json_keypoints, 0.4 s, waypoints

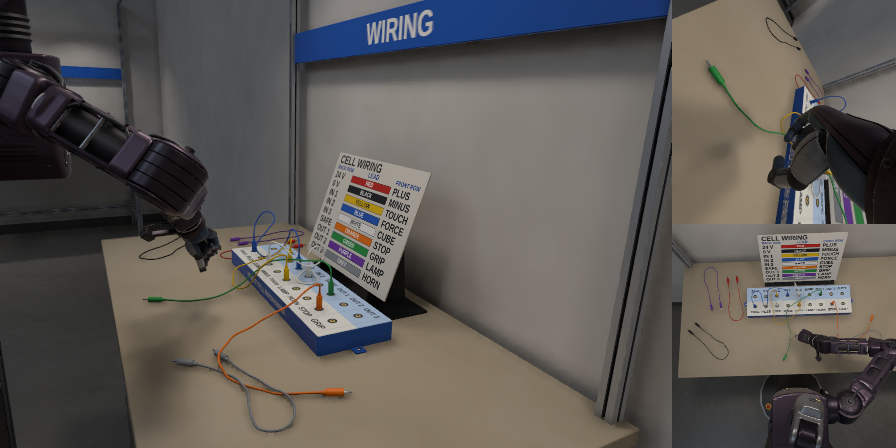R 372 -61 105, 29 -11 -95, 30 95 -2, 13, tips 14 22 91, 14 57 91, 6 37 62, -8 34 55, -18 33 50. Base. Camera 169 -1108 481, 43 87 -25, 90 -44 3
{"arm": {"points": [336.7, -48.1, 219.0, 366.7, -76.9, 105.2, 376.4, -45.7, 104.6], "thumb": [14.2, 21.7, 90.6], "index": [14.2, 57.2, 91.4], "middle": [5.6, 36.9, 62.4], "ring": [-8.0, 33.6, 55.0], "little": [-18.0, 32.7, 50.0]}, "base": [0.0, 0.0, 0.000]}

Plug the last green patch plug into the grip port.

{"arm": {"points": [355.1, -20.3, 234.0, 331.4, -35.1, 116.1, 343.1, -3.4, 114.6], "thumb": [13.7, 21.4, 90.4], "index": [13.9, 57.6, 91.3], "middle": [5.6, 36.6, 62.3], "ring": [-8.1, 33.7, 54.3], "little": [-17.8, 32.8, 50.2]}}
